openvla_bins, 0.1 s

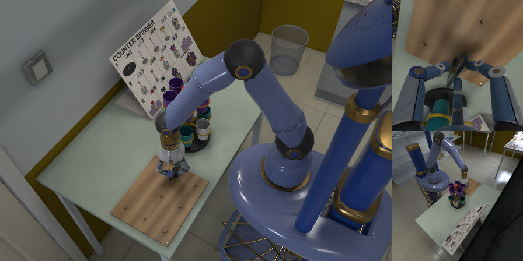R -78 132 1288, 2 61 79, -87 -38 32, 35, tips 0 -24 147, 23 13 146, -22 13 147. Base. Camera 1156, -2 -61 -79

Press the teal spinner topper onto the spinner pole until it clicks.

128 129 128 128 128 128 49 128 129 128 127 128 128 130 127 128 128 128 128
